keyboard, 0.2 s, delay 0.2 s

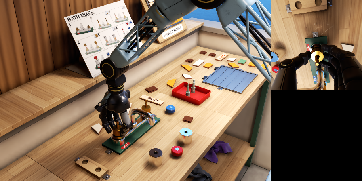R -84 734 993, 0 100 -1, -67 0 74, 35, tips 0 -28 176, 30 22 176, 0 30 178, -30 22 176. Camera 820, -1 49 87, 100 2 0

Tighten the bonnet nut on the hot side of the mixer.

> e21 x15
